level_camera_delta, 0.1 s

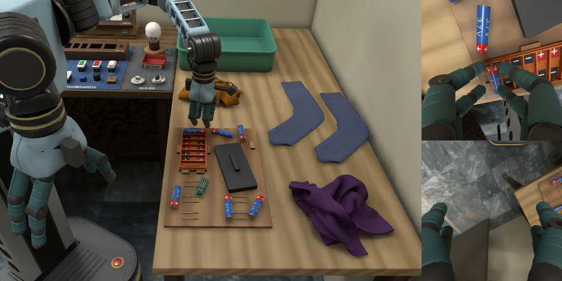R -190 396 331, 0 100 0, 50 0 87, 112, tips 19 -66 131, 19 66 131, -19 66 131, -19 -66 131. L -5 625 822, 0 100 0, -26 0 -97, 16, tips 19 16 131, 19 -16 131, -19 -16 131, -19 16 131. Base. Camera 691, 2 65 76, 100 -3 0

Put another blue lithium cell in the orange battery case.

R501501500500500500500 L541498499500551500501t500500500i500500500m500500500r500501500 B500500500
